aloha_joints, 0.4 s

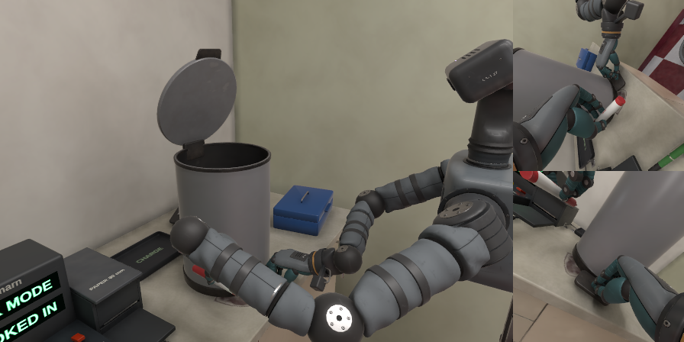R joints 62 -5 -98 90 -2 -94 101, 457 136 27, 45 4 -89, 89 -2 45, 0, tips 13 48 122, 21 52 126, 4 53 125, -13 51 122, -27 53 109. L joints 54 53 -26 69 101 -92 -96, 503 300 137, 40 -12 -91, 11 99 -8, 10, tips 14 -33 124, 22 -59 126, 4 -57 125, -13 -52 121, -28 -54 109. Torso joints 773. Camera 89 795 594, 50 -80 -32, -85 -53 -1
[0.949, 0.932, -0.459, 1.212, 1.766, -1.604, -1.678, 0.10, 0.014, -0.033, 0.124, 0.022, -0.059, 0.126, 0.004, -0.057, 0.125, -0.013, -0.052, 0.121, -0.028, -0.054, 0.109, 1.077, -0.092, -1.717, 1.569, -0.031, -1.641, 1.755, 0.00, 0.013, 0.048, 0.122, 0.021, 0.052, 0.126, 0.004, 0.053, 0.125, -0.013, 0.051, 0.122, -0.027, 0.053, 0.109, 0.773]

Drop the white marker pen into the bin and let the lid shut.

[1.200, 0.942, -0.477, 1.254, 1.771, -1.680, -1.441, 0.00, 0.016, -0.045, 0.121, 0.021, -0.049, 0.122, 0.004, -0.055, 0.124, -0.013, -0.052, 0.122, -0.028, -0.054, 0.109, 1.066, -0.088, -1.724, 1.556, -0.025, -1.627, 1.760, 0.00, 0.017, 0.059, 0.117, 0.020, 0.041, 0.122, 0.004, 0.049, 0.123, -0.013, 0.051, 0.122, -0.027, 0.053, 0.109, 0.773]
